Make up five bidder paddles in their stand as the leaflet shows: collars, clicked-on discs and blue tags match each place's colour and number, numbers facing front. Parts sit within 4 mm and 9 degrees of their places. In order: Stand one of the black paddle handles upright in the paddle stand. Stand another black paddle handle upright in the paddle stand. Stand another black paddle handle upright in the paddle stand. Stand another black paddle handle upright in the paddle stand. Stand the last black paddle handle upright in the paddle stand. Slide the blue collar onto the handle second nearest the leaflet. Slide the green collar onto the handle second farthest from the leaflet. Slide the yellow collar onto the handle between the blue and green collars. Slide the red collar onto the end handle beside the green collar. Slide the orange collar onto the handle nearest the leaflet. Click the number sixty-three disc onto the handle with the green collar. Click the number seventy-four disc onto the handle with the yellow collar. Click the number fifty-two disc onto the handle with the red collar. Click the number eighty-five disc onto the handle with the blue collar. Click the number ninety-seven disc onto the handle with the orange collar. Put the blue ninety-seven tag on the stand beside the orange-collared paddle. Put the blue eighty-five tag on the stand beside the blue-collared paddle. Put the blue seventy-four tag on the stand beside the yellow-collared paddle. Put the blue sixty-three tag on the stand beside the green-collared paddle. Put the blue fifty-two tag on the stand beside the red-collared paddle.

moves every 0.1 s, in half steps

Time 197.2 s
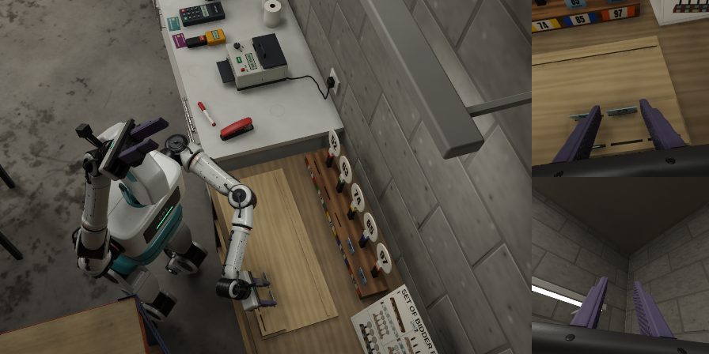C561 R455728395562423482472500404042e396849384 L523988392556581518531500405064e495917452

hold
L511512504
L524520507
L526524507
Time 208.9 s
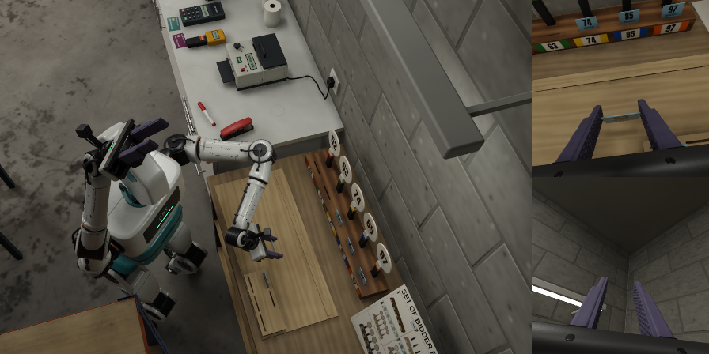C561 R455728394562423482472500404042e396849383 L528982434556581518531500405058e512906495

L576500602
L576504602e492500610
L576508602
L576508602
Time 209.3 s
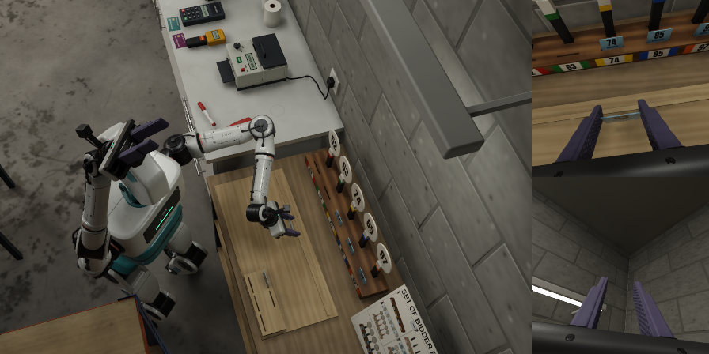C561 R455728394562423482471500404042e396849384 L547983460556581518531500405058e510907520

L576510604
L576512602
L576514602e468516577
L573516601e468514567
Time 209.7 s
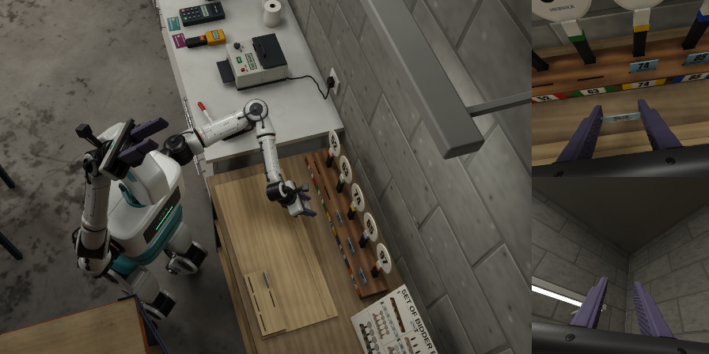C561 R454728395562423482472500404042e396849384 L564986482556581518531500405058e504912539

L567514592e471516554
L561512581e476514540
L546506561
L529504541
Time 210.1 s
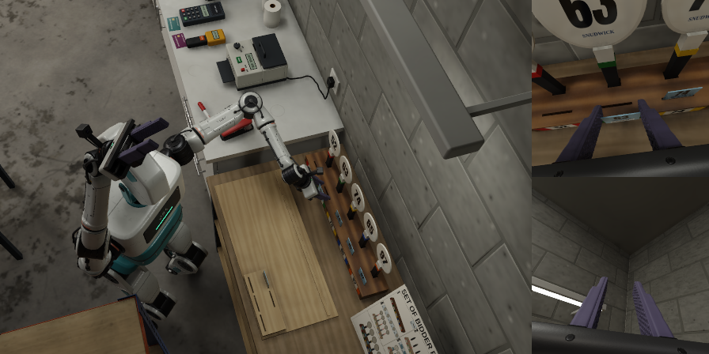C561 R455728395562423482472500404042e396849384 L577988500556581518531500405058e499914548

L515502519
L505500505500502500500
hold
hold
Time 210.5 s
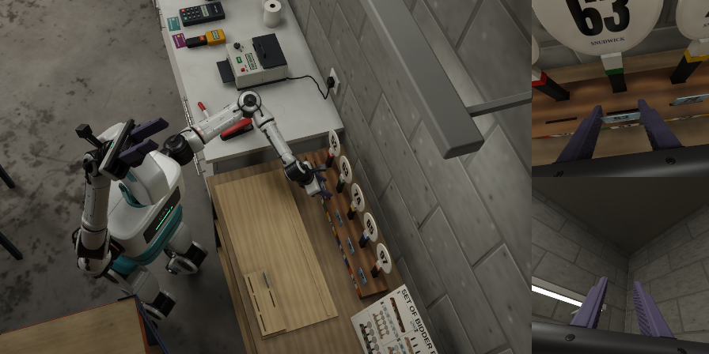C561 R455728395562423482472500404042e396849384 L579989502556581518530500405058e498915549

hold
hold
L513500503
L526502507
L526508505
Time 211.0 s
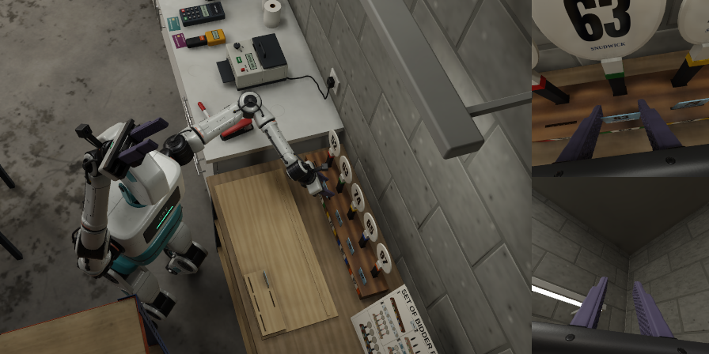C561 R454728395562423482472500404042e396849384 L582989503556581518530500405058e499915548

L517514502
L507518503
L502518502
L500520500
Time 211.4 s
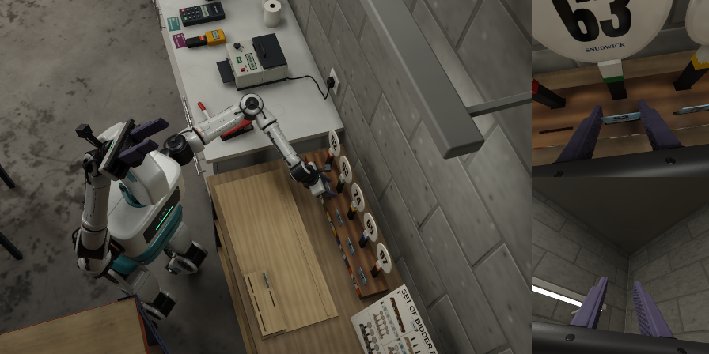C561 R454728395562423482472500404042e396849384 L584992503556581517530500405058e500916547

L498522500
L500514500
hold
hold
L500500500500498500517
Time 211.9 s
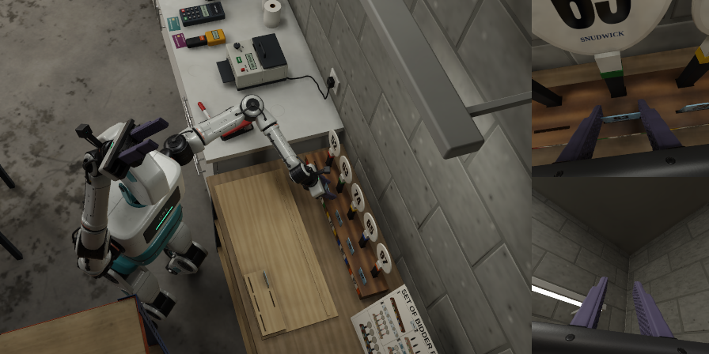C561 R454728395562423482472500404042e396849384 L584995503556581517530500405058e500917546

hold
hold
hold
hold
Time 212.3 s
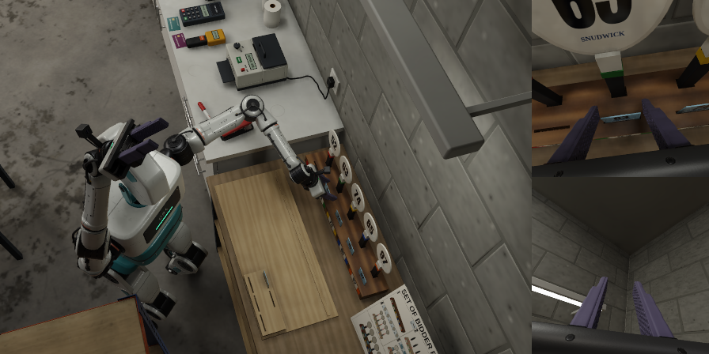C561 R455728395562423482472500404042e396849384 L584995503556581518531500405071e501917546

hold
L498496498
L491478498
L484460493
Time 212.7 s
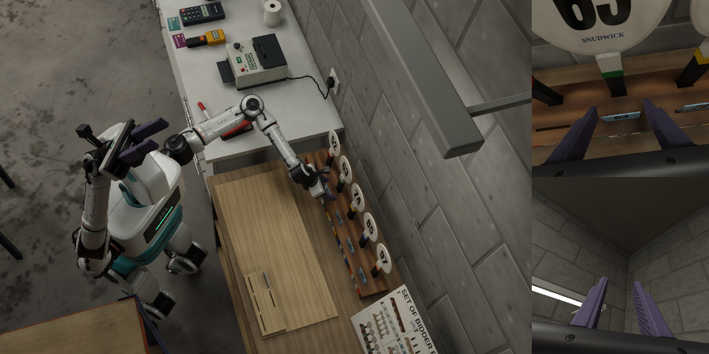C561 R455728395562423482472500404042e396849384 L583993503556581518531500405075e500916547

L472452475
L459458454501500504500e504480491
L444476424499500506500e517474467
L433496402
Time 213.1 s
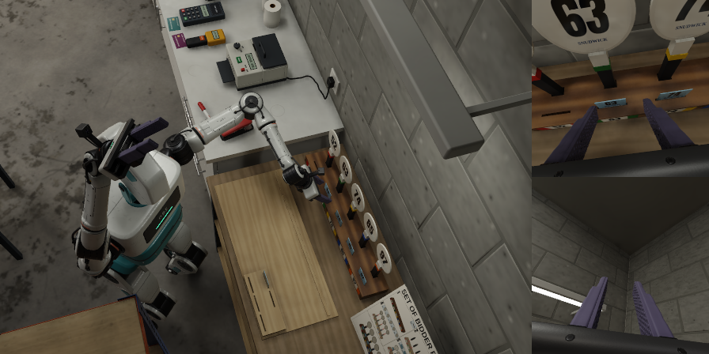C561 R455728394562423482471500404042e396849383 L574985493554582517531500405075e501912545

L427504391499500504500
L424504390497500507500
L424504390e532482415
L424504388499500504500e530482403
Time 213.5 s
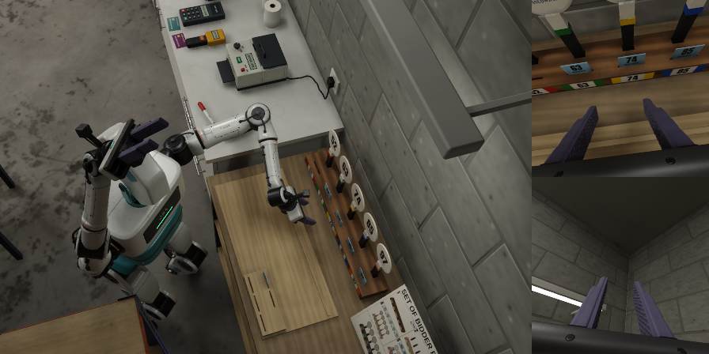C561 R455728395562423482472500404042e396849383 L560985472552584517531500405075e508909529

L426504387499500506500e525488398
L426506389497500507500e518494396
L426504389497500505500
L424504390499500504500
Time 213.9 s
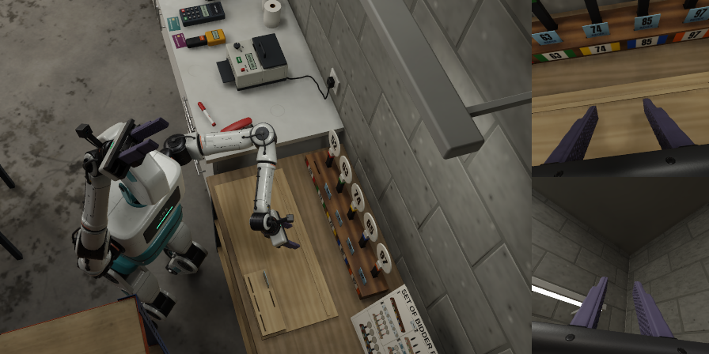C561 R455728395562423482472500404042e396849383 L542986445549586516531500405075e512907506

L426502387499500504500
L426504389497500507500e486504390
L430504397e480506402
L439502409497500505500e477510413
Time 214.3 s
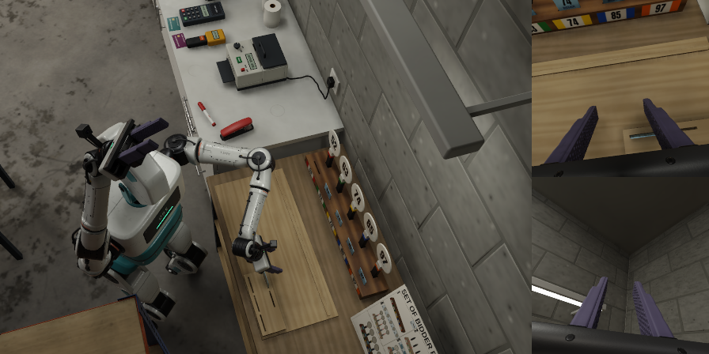C561 R455728395562423482471500404042e396849383 L525987421545588516532501405075e510909482

L454502430497500505500e478504435
L469502454e482502457
L485500479e491502479
L496500493
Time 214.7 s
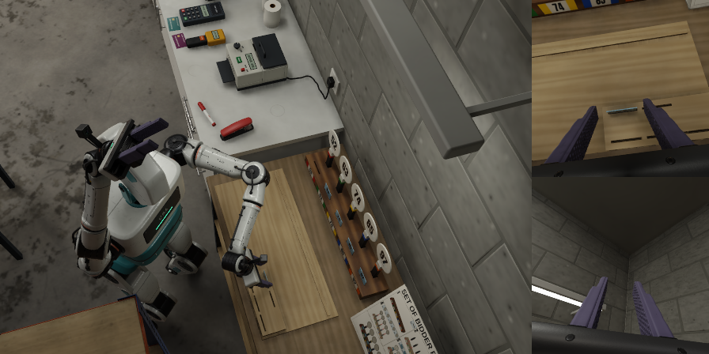C561 R454728394562423482471500404042e396849384 L518988410544589515532500405075e506910471

hold
hold
L511516506
L523534509
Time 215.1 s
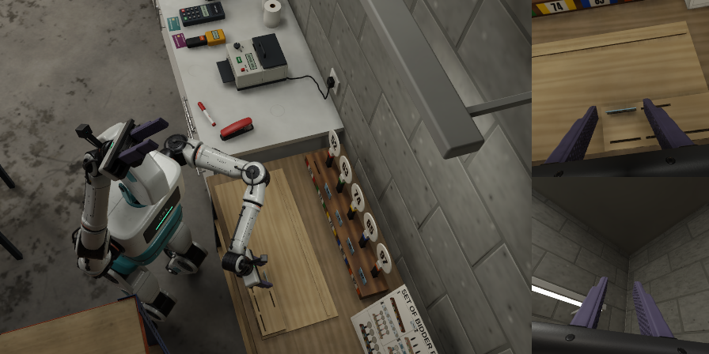C561 R454728394562423482472500404042e396849384 L519989410544589515532500405075e506911471

L521544510500500502500
L513544505
L506542501
L502534500498500500460
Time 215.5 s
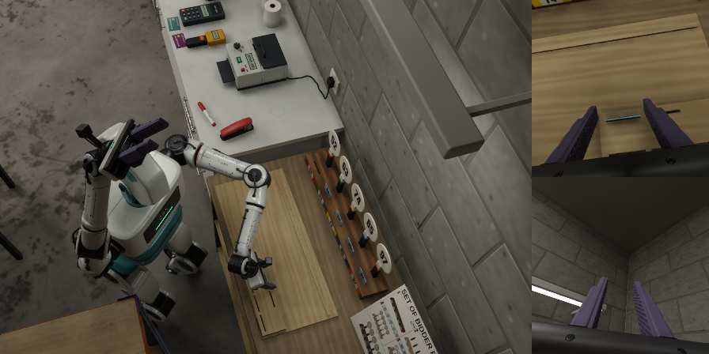C561 R455728394562423482471500404042e396849384 L522998412543589515532501405075e507916472

L500520500498502500460
L500506500500500500460
hold
L498500500500500500460
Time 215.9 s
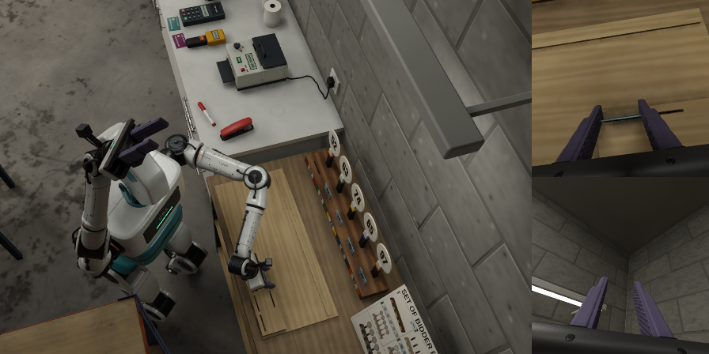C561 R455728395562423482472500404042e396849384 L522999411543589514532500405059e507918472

L500500500500500500490
L500496500500500500490
L500478502500500500490
L502460508
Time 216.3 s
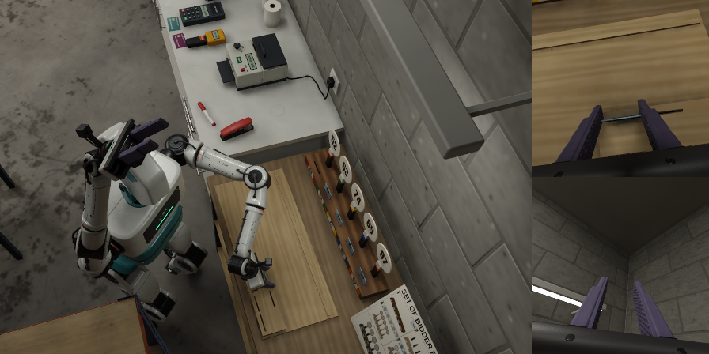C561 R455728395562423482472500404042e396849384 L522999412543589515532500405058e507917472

L514462536
L528474570e521474569
L540486600e523476597
L546492617e520480617
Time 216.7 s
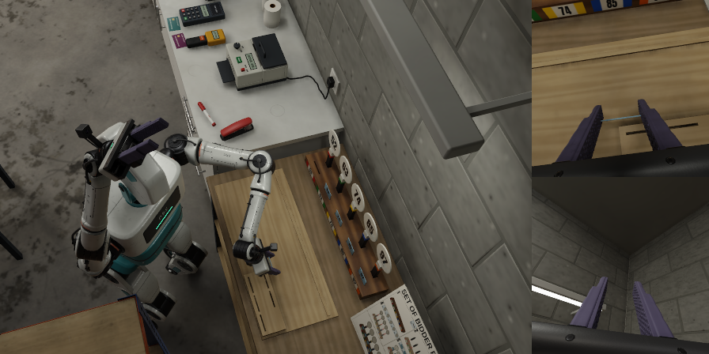C561 R455728394562423482471500404042e396849383 L526993422543589514531500405058e511911487

L548492623
L550490624502500500500
L548494625
L550494624
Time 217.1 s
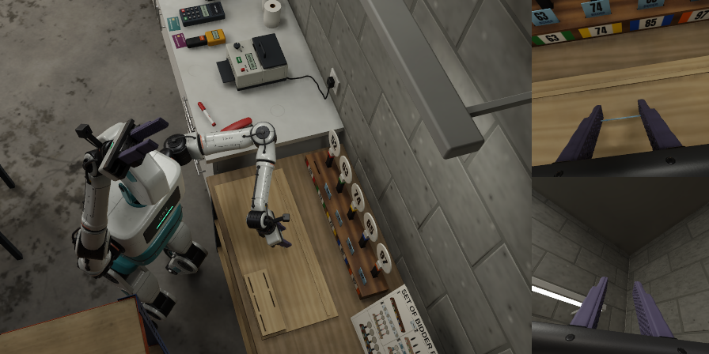C561 R454728395562423482472500404042e396849383 L537991449543589514531500405058e512910515

L550494624e468502624
L548494625e458506618
L548492625e450512609
L548494625
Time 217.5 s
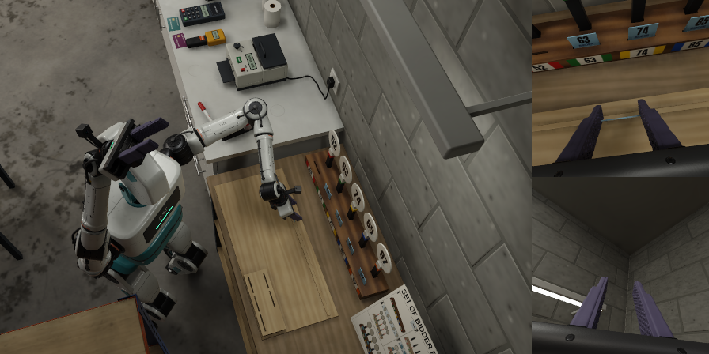C561 R455728394562423482471500404042e396849383 L549990480543589514531500405058e503912541

L550496624500500500500
L550496624
L550496624
L548496623
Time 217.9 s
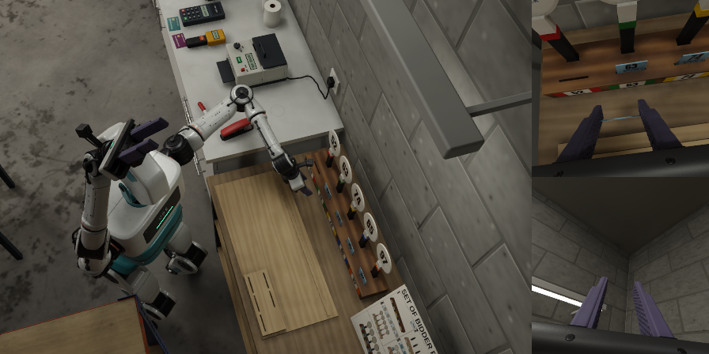C561 R455728395562423482472500404042e396849383 L559989503543589513531499405058e489918560

L546500615
L541502604
L529502577
L519502551502502498500
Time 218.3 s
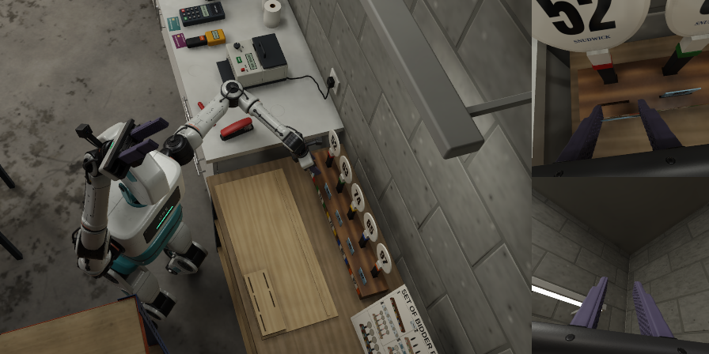C561 R455728395562423482472500404042e396849383 L568989527543589513531499405058e481923567

L510502525
L504500507
hold
hold
hold
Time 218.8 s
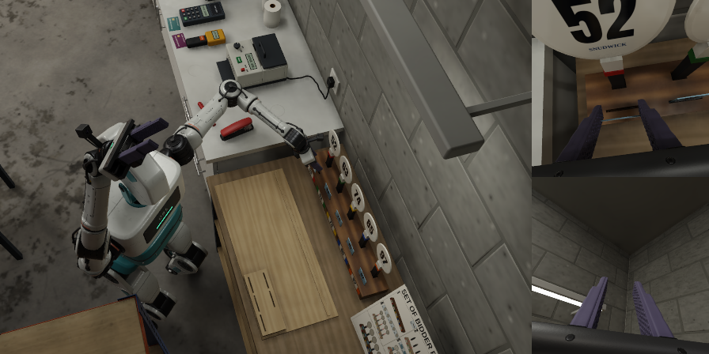C561 R455728394562423482472500404042e396849383 L570989532544589514530500405058e480923567

L513502503
L526504507500498502500
L524508505
L515512503
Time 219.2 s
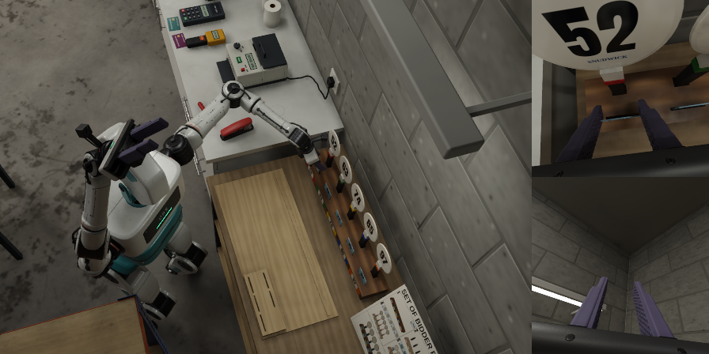C561 R455728395562423482472500404042e396849383 L574990533542590514531500405058e483922565

L507516503500500498500
L502518500
L500520500
L500520500
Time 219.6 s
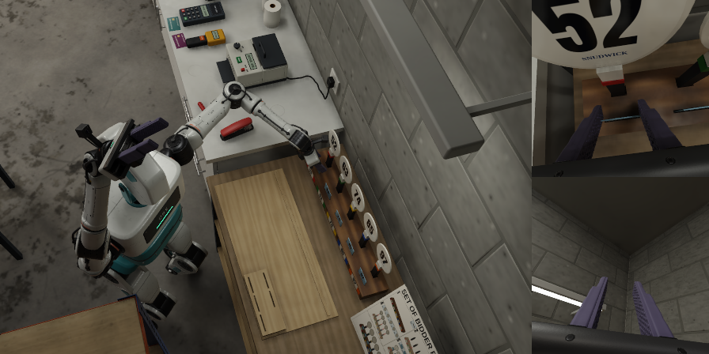C561 R454728395562423482472500404042e396849383 L574994533543589514531500405058e484922565

L500512500
L500504500
hold
hold
L500502500500500500517
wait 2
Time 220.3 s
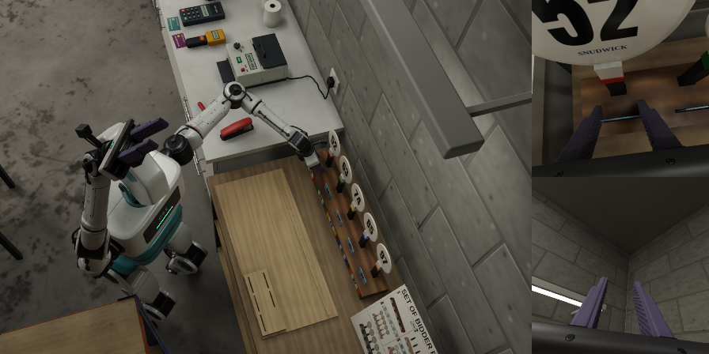C561 R454728395562423482472500404042e396849383 L575995533543589514531500405058e484922565

hold
hold
hold
L498490498
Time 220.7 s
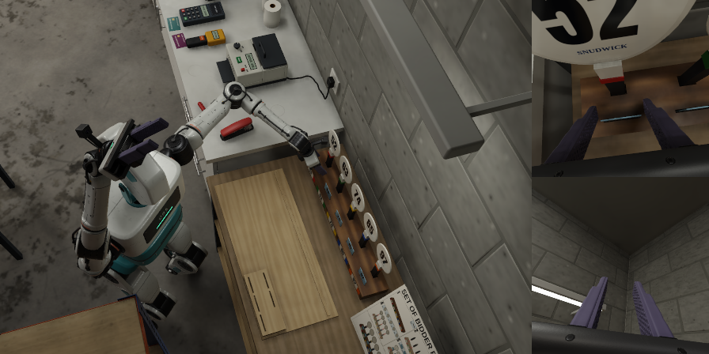C561 R455728394562423482472500404042e396849383 L575996533543589514531500405075e484922565

L491472498
L485456495
L476444493
L462440488
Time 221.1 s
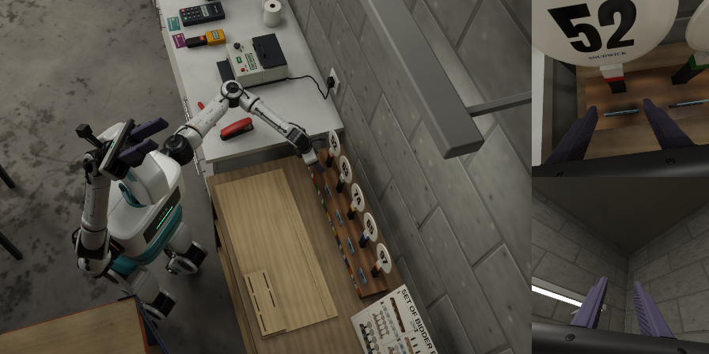C561 R455728395562423482471500404042e396849383 L571987532543589514531500405075e481923567

L447440481
L434440480
L430440479
L432442478
